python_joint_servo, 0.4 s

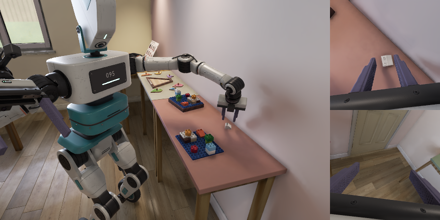R joints -18 69 78 143 -94 99 13, 357 -409 318, 82 -6 -56, 14 -94 31, 128. L joints 95 25 -109 49 -100 97 124, 595 385 65, -10 48 -87, 98 20 0, 45. Torso joints 293. Base. Camera 775 -547 554, -48 76 -44, 85 53 0
right.servo_j([-0.313, 1.210, 1.361, 2.499, -1.639, 1.721, 0.226])
right.gripper.move(0.128)
left.servo_j([1.658, 0.432, -1.905, 0.855, -1.739, 1.697, 2.169])
left.gripper.move(0.045)
torso.move(0.293)
base.move(0.000, 0.000, 0.000)

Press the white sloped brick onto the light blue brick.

left.servo_j([1.619, 0.412, -1.910, 0.762, -1.742, 1.678, 2.170])
